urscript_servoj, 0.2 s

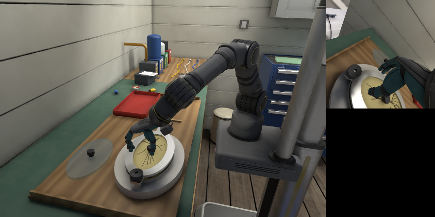R joints -60 29 -1 78 -37 61 79, 400 405 131, 0 -1 -100, 100 -7 0, 52, tips 12 7 104, 18 71 105, 3 71 105. Torso joints 526. Base. Camera 214 905 516, 22 -88 -42, -97 -25 1
servoj([-1.0543, 0.5091, -0.0208, 1.3606, -0.6540, 1.0609, 1.3764])
rq_move(92)
set_thumb([0.012, 0.007, 0.104])
set_index([0.018, 0.071, 0.105])
set_middle([0.003, 0.071, 0.105])
set_torso([0.526])
set_base([0.000, 0.000, 0.0000])

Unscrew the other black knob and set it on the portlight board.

servoj([-1.0834, 0.6667, 0.0024, 1.1229, -0.6459, 1.1259, 1.3390])
rq_move(90)
set_thumb([0.013, 0.007, 0.104])
set_index([0.018, 0.072, 0.105])
set_base([0.000, 0.000, 0.0002])
